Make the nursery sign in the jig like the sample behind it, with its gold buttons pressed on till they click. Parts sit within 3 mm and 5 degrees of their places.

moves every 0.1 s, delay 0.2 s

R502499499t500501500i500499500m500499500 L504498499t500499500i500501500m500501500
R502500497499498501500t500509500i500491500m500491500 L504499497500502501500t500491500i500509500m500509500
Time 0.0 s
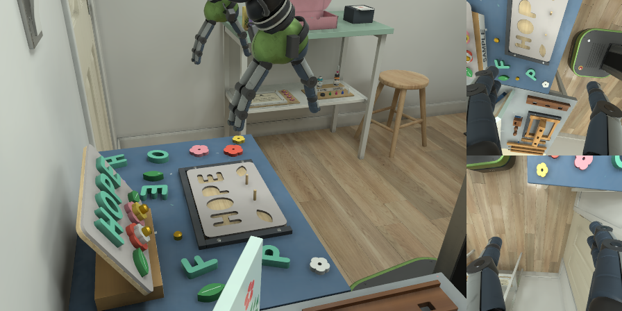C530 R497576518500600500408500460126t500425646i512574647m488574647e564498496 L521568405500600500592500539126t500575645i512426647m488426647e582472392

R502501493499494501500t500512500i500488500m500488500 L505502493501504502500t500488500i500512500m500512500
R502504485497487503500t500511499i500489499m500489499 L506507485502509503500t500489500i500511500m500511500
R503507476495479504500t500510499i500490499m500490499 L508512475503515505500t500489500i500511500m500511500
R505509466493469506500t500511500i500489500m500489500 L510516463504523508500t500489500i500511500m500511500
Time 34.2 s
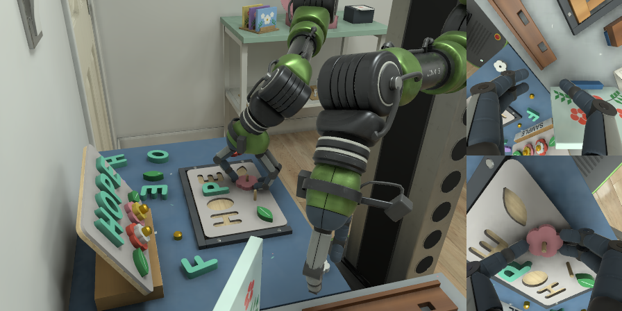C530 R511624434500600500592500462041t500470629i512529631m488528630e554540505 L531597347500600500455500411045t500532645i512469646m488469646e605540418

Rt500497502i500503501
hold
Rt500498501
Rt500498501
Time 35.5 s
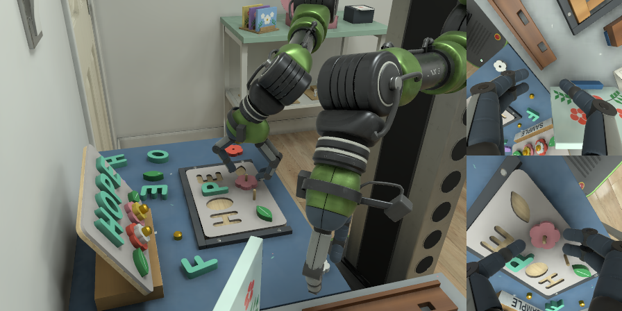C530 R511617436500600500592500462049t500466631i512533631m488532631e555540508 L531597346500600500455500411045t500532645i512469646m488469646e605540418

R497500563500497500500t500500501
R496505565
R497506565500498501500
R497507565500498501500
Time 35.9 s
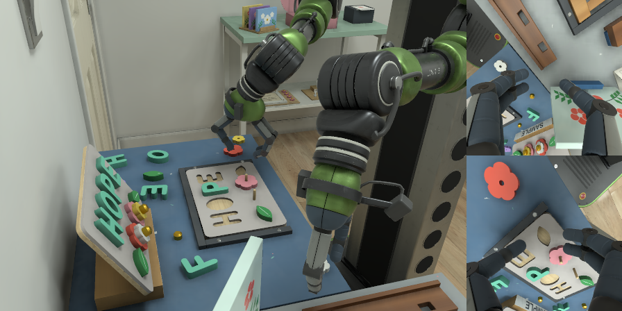C530 R510614455501600500593499464049t500466631i512533631m488533631e561540523 L531596347500600500455500411045t500532645i512469646m488469646e605540418

R497507565500497501500
R497507564
R498508557500498500500
R498511545
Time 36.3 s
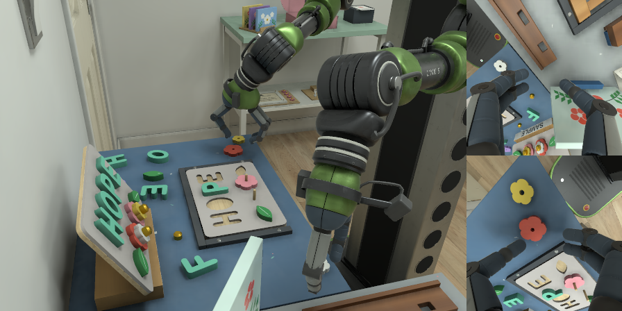C530 R509616476500600500594499466049t500466631i512533631m488533631e572537537 L531596347500600500455500411045t500532645i512469646m488469646e605540418

R499512530
R500509515500499501500
hold
hold
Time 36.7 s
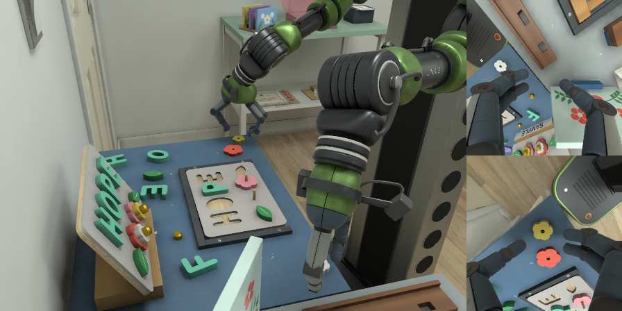C530 R508620490501600499595499468049t500466631i512533631m488533631e583534540 L531596347500600500455500411045t500532645i512469646m488469646e605540418

hold
R500499501
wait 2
R499507500t500503498i500496499m500495499
R499515500500501500500t500504498i500495499
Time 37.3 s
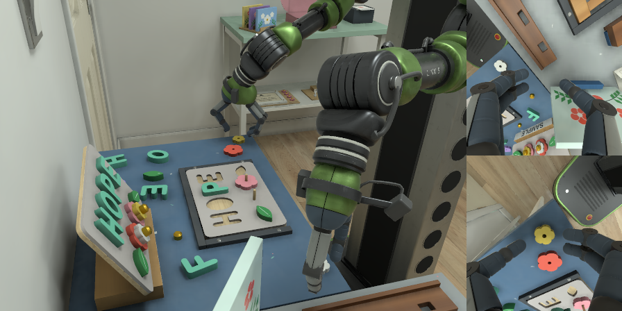C530 R508620491500600499595500468049t500466631i512533631m488533631e584534540 L531596347500600500455500411045t500532645i512469646m488469646e605540418

R499519499
R500518500t500501500i500499500m500499500
R500512500t500503499i500498499m500498499
Rt500503500i500498500m500498500
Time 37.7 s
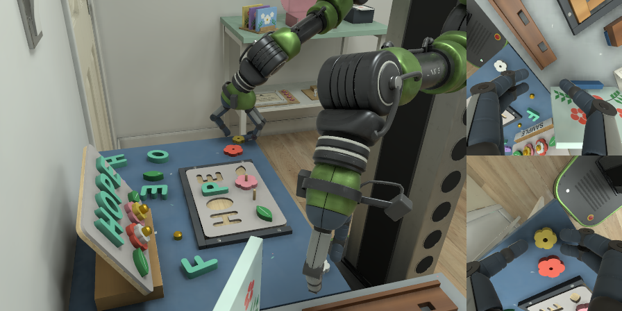C530 R508625491500600500595500468042t500470629i512528631m488529631e583534539 L531596347500600500455500411045t500532645i512469646m488469646e605540418

Rt500502500
Rt500504499i500497499m500497499
Rt500500501i500500501m500499500
Ri500501500
Rt500503501i500495500m500496500
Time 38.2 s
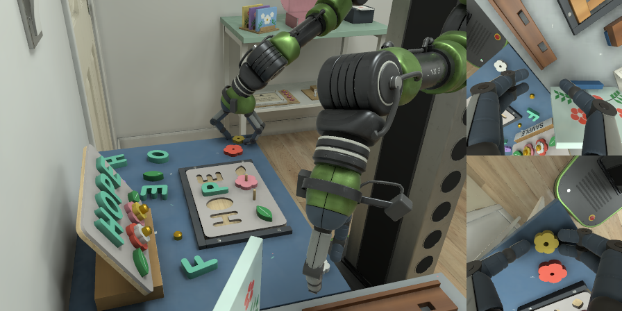C530 R507627491500600500595500467035t500473628i512526630m488526630e582535538 L531596347500600500455500411045t500532645i512469646m488469646e605540418

Rt500504501i500495500m500495500
Ri500495500
Rt500504501i500495501m500496501
Rt500504500i500495500m500496500
Rt500502501i500495500m500495500
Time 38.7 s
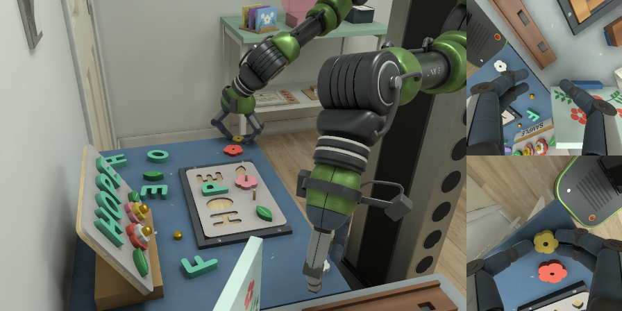C530 R507627491500600500595500468028t500477629i512522630m488522630e582535538 L531596347500600500455500411045t500532645i512469646m488469646e605540418

Rt500501500i500499499m500499499
Rt500502499i500498498m500499499
Rt500504498i500497498m500498498
hold
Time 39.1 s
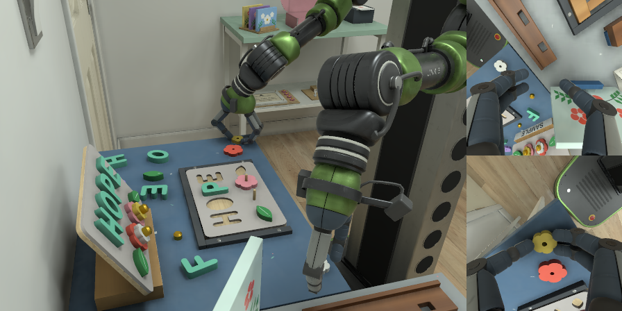C530 R507627491500600500595500468024t500478629i512519631m488519631e582535538 L531596347500600500455500411045t500532645i512469646m488469646e605540418

R502495496
R502484488
R503477472500501500500
R503478454m500497499
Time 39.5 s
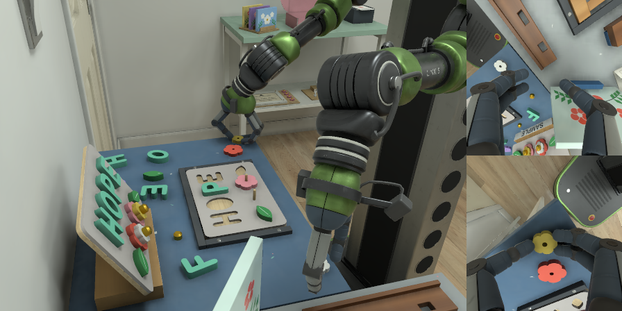C530 R508626490500600500595500467024t500479628i512519631m488520630e582535538 L531596347500600500455500411045t500532645i512469646m488469646e605540418

R505483440500502500500
R505488432500502500500
R506489430500503499500
R506489429500503499500
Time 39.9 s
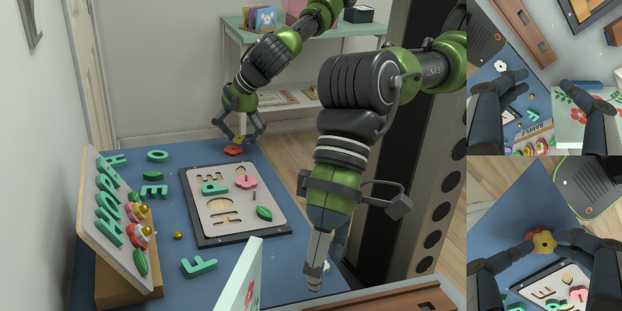C530 R508620475499600500594500466024t500479628i512519631m488520630e574537538 L531596347500600500455500411045t500532645i512469646m488469646e605540418

R506489429
R506489429500502500500
R506492436500502500500
R505498449
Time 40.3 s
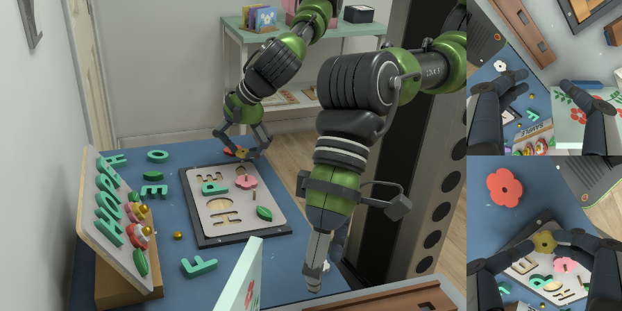C530 R510616452500600500593500463024t500479628i512519631m488520630e562540524 L531596347500600500455500411045t500532645i512469646m488469646e605540418

R504503466
R502504482
hold
hold
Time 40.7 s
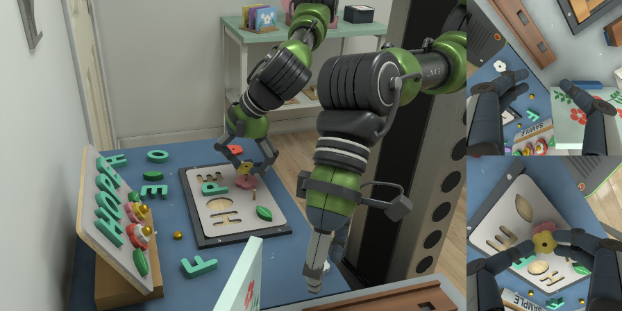C530 R511616436500600501592500462024t500479628i512519631m488520630e555540509 L531597346500600500455500411045t500532645i512469646m488469646e605540418

hold
hold
hold
hold
R500500502
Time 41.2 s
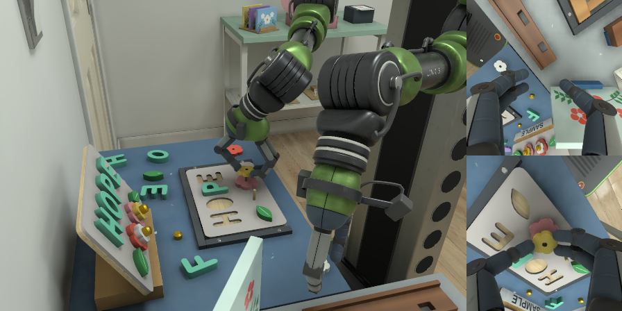C530 R511616435500600500592500462024t500479628i512519631m488520630e555540507 L531596347500600500455500411045t500532645i512469646m488469646e605540418

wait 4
R500500501
R500501501
R500503502
R501506501
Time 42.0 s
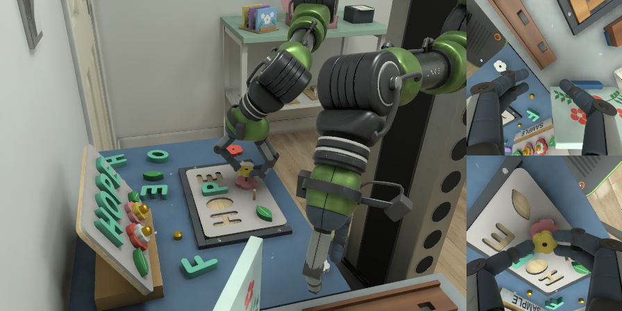C530 R511616435500600500592500462024t500479628i512519631m488520630e555540507 L531596347500600500455500411045t500532645i512469646m488469646e605540418

R501509501
R501510501
R500509501
R500508501
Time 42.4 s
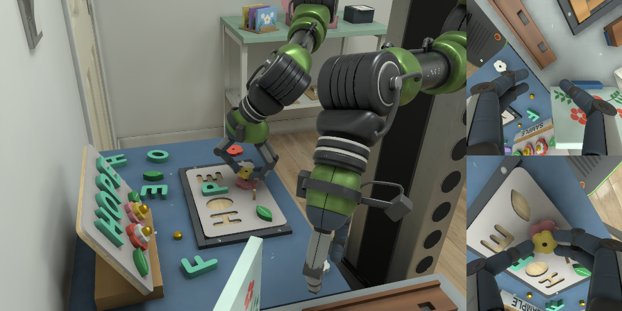C530 R511618435500600500592500462024t500479628i512519631m488520630e555540507 L531596347500600500455500411045t500532645i512469646m488469646e605540418

hold
hold
hold
hold
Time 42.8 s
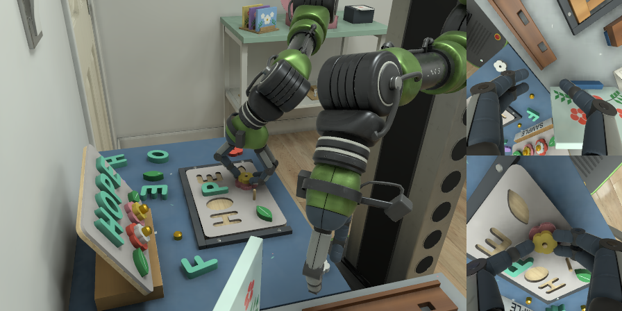C530 R510621435500600500592500462024t500479628i512519631m488520630e554540506 L531596347500600500455500411045t500532645i512469646m488469646e605540418

Rt500502500i500498500m500499500
Rt500500501i500499500m500499500
Rt500498500i500502500m500502500
Rt500497500i500503500m500503500
Rt500496500i500504500m500504500
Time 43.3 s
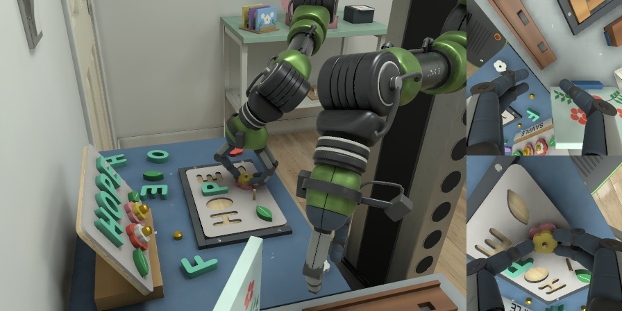C530 R510621435500600500592500462024t500478629i512519631m488520630e554540506 L531596347500600500455500411045t500532645i512469646m488469646e605540418

Rt500492500i500509500m500508500
Rt500491502i500511501m500511502
Rt500493502
Ri500506501
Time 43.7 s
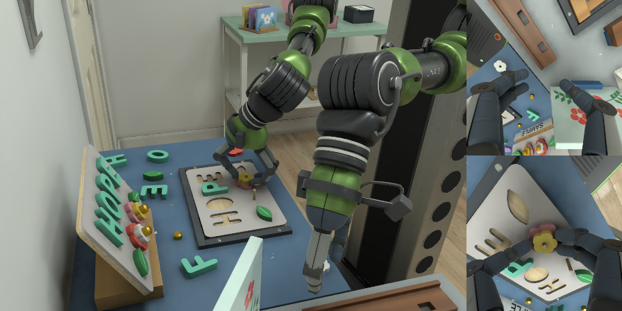C530 R510621435500600500592500462034t500473629i512524631m488524631e554540506 L531596347500600500455500411045t500532645i512469646m488469646e605540418

hold
Rt500499500i500501500
hold
R501499501
R501497501
R500490504
R499479509
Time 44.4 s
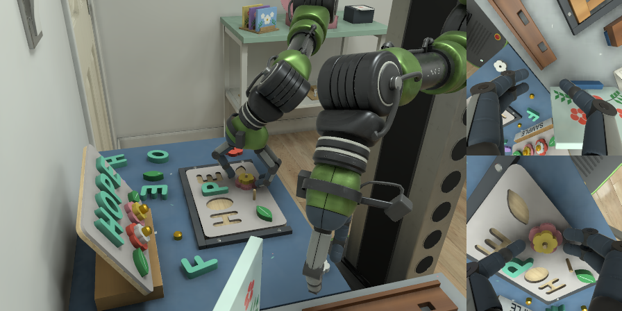C530 R510621435500600500592500462050t500466631i512533632m488533632e554540506 L531596347500600500455500411045t500532645i512469646m488469646e605540418

R496476523
R493484541
R491495557
R490503566
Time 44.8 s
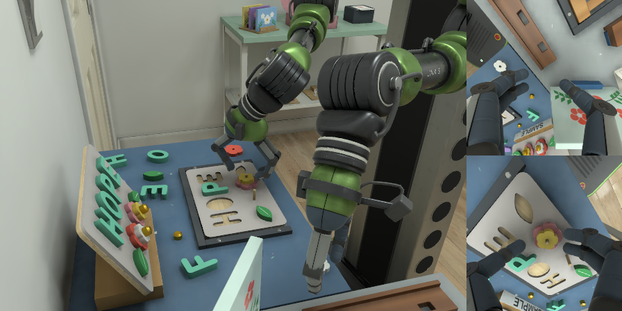C530 R510616437500600500592500462050t500466631i512533632m488533632e556540510 L531597346500600500455500411045t500532645i512469646m488469646e605540418

R489506569
R489507569
R491509561
R493512548
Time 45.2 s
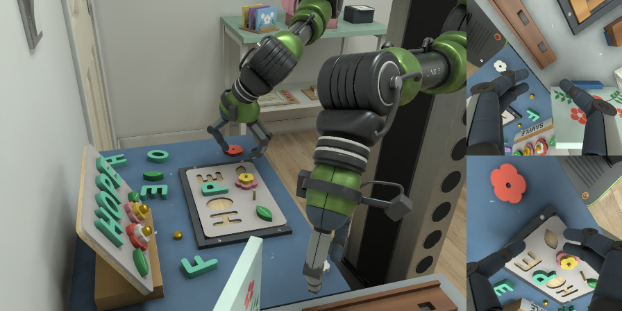C530 R507616457500600500592500462050t500466631i512533632m488533632e562540525 L531596347500600500455500411045t500532645i512469646m488469646e605540418

R496512532
R498508517
hold
hold
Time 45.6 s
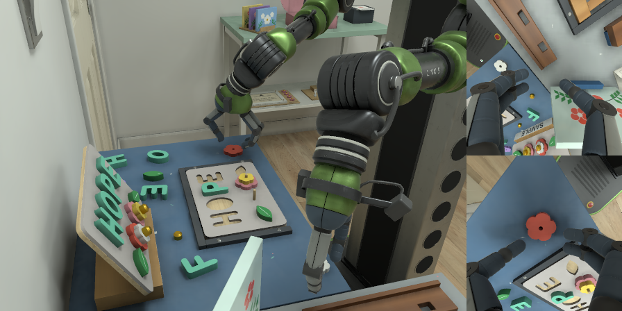C530 R504620475500600500592500462050t500466631i512533632m488533632e571538533 L531596347500600500455500411045t500532645i512469646m488469646e605540418

hold
hold
R501507501
R501515501
R500519500
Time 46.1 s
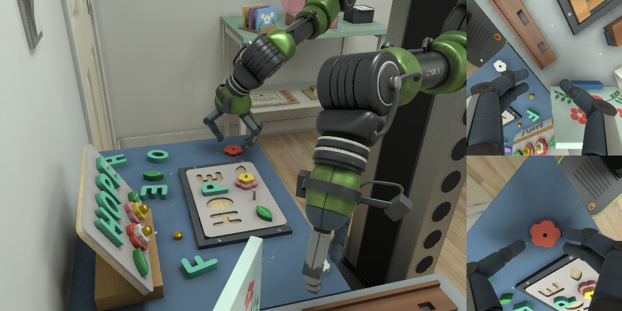C530 R504620476500600500592500462050t500466631i512533632m488533632e572538533 L531596347500600500455500411045t500532645i512469646m488469646e605540418

R500518500
R500512500
hold
hold
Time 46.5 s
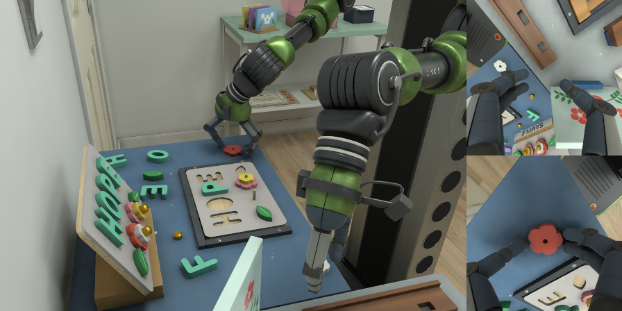C530 R504626476500600500592500462050t500466631i512533632m488533632e570538532 L531596347500600500455500411045t500532645i512469646m488469646e605540418

Rt500499501
hold
Ri500500501
Rt500505499i500495499m500495499
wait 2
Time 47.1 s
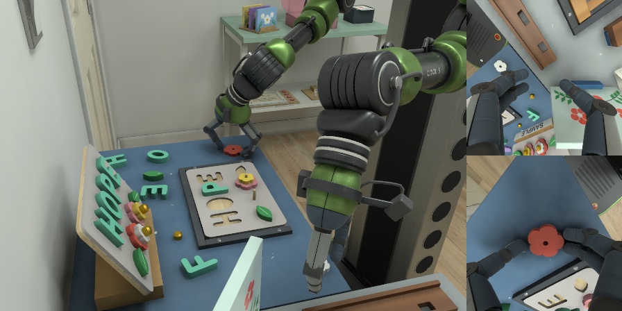C530 R504626476499600500592501462050t500466630i512533632m488533632e570538532 L531596347500600500455500411045t500532645i512469646m488469646e605540418

Rt500505500i500494499m500494499
hold
Rt500500501i500499499m500499499
Rt500502499i500499499m500499499
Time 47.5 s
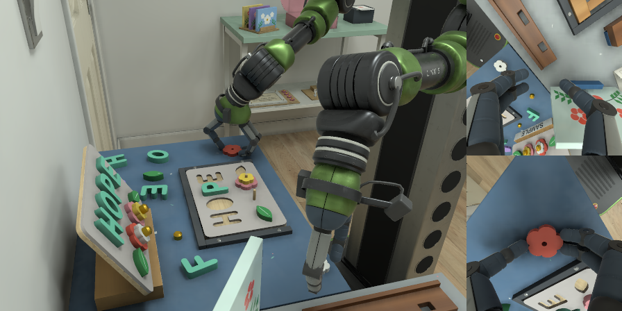C530 R504627476499600500592501462041t500470629i512528631m488528631e570539531 L531596347500600500455500411045t500532645i512469646m488469646e605540418

Rt500505498i500497499m500497499
R503496497
R504484489
R507477473t500505499i500496499
